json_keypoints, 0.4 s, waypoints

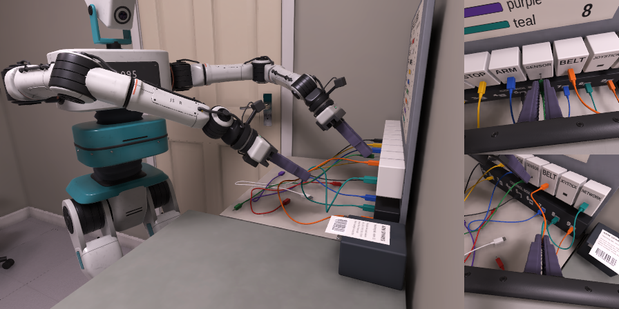R 599 225 928, 47 67 -57, 82 -57 0, 4. L 659 445 952, 67 24 -70, 34 -94 0, 10. Base. Camera 1013 -391 1193, -71 64 -27, 68 73 -4
{"right": {"points": [542.8, 144.2, 996.4, 589.5, 231.8, 928.0, 608.8, 218.3, 927.9]}, "left": {"points": [578.9, 416.5, 1036.4, 664.3, 431.3, 952.0, 654.1, 459.4, 952.0]}, "base": [0.0, 0.0, 0.000]}

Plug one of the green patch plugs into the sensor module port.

{"right": {"points": [543.0, 144.2, 996.3, 591.0, 231.0, 927.9, 607.7, 219.2, 927.9]}, "left": {"points": [589.3, 419.4, 1036.7, 673.0, 438.9, 952.4, 666.2, 457.7, 952.3]}}
